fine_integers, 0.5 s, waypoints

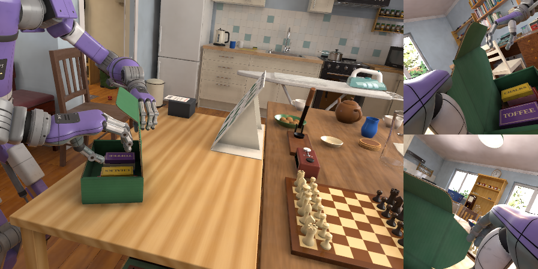R 568 -212 957, 34 52 -79, 65 48 59, 46, tips 15 16 124, 21 77 125, 4 78 125, -12 78 122. L 489 80 897, 24 -40 -88, -70 56 -44, 47, tips 15 -15 124, 21 -76 125, 4 -78 125, -13 -78 122. Base. Camera 879 -706 1230, -22 91 -36, 96 27 11
56848,-21226,95657,12053,26184,9889,4650,1469,1603,12401,2110,7739,12526,422,7766,12533,-1249,7821,12186,48858,7975,89679,-12483,27269,-7375,4666,1491,-1546,12449,2103,-7646,12537,390,-7777,12511,-1288,-7768,12193,0,0,0

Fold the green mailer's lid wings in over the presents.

61668,-21046,90323,13303,27355,10253,4755,1473,1548,12440,2106,7797,12520,419,7735,12535,-1251,7782,12183,52706,922,88025,-10912,27721,-5531,4711,1493,-1544,12462,2125,-7665,12541,391,-7792,12515,-1289,-7690,12192,-8,-82,2
